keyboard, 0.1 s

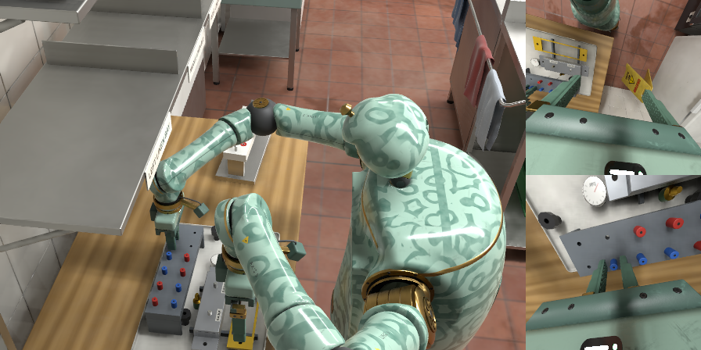R -204 1125 1033, 0 100 -1, -11 -1 -99, 24. L -18 869 646, 0 100 -1, -11 -1 -99, 110. Base. Camera 1221, 1 66 75, 100 -2 0

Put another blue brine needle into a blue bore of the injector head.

R> x15
